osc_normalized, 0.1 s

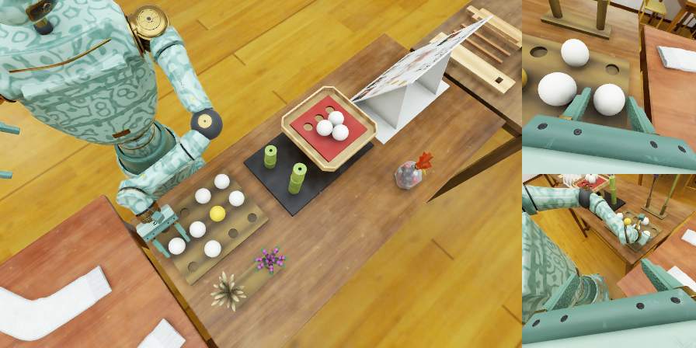R 311 -181 329, 20 71 -68, 97 -25 2, 110. L 603 45 19, 75 19 -64, 26 -97 1, 63. Base. Camera 847 219 945, -35 16 -92, 43 90 0

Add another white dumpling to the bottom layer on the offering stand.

[0.000, 0.000, 0.000, 0.000, 0.000, 0.000, -1.00, 0.000, 0.000, 0.000, 0.000, 0.000, 0.000, 0.18, 0.000, 0.000, 0.000]
